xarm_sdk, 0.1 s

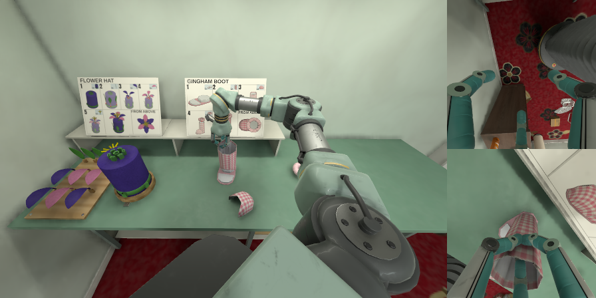R 540 -417 171, 10 -6 -99, -39 -92 1, 0, tips 0 -5 145, 4 4 144, -9 2 146. L 347 358 291, 0 0 -100, -26 -96 0, 100, tips 0 58 147, 50 -29 147, -50 -29 146. Base. Head -40 40. Camera 90 -55 631, 59 -49 -65, -64 -77 0
right.set_servo_cartesian([540.2, -416.7, 170.8, 179.1, -6.3, -22.7])
right.set_gripper_position(0)
right.move_thumb(0.0, -5.3, 144.7)
right.move_index(3.7, 4.1, 144.1)
right.move_middle(-9.4, 2.4, 146.0)
left.set_servo_cartesian([347.3, 358.0, 290.6, 179.9, -0.1, -15.3])
left.set_gripper_position(598)
left.move_thumb(0.0, 58.2, 146.6)
left.move_index(49.8, -29.1, 146.9)
left.move_middle(-50.3, -29.2, 146.5)
base.move(0.0, 0.0, 0.0)
head.move(-39.9, 40.0)

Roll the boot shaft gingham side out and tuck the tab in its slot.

right.set_servo_cartesian([546.1, -423.1, 167.4, 180.0, -5.0, -22.8])
right.set_gripper_position(123)
right.move_thumb(0.0, 13.0, 133.0)
right.move_index(-18.2, -10.6, 125.6)
right.move_middle(18.5, -10.4, 125.1)
left.set_gripper_position(597)
left.move_thumb(0.0, 58.3, 146.7)
left.move_index(50.0, -29.2, 146.9)
left.move_middle(-50.0, -29.5, 147.1)
